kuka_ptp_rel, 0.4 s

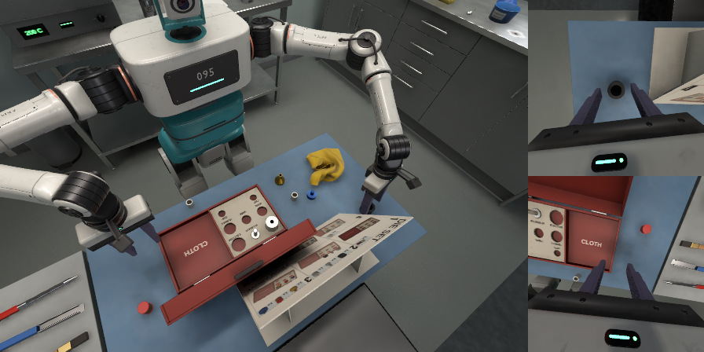R joints 113 74 -108 121 -83 90 -134, 370 -332 168, 0 0 -100, 0 -100 0, 50. L joints 97 40 -119 71 -83 61 -144, 602 324 51, 17 2 -98, 12 -99 0, 69. Torso joints 364. Base. Camera 697 -199 783, -45 32 -83, 56 83 2

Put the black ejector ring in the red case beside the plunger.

R: PTP_REL {A1 0.02, A2 0.03, A3 0.01, A4 0.06, A5 -0.01, A6 0.01, A7 0.03}
L: PTP_REL {A1 -1.66, A2 -0.59, A3 -0.08, A4 -0.85, A5 -0.47, A6 -1.40, A7 0.14}
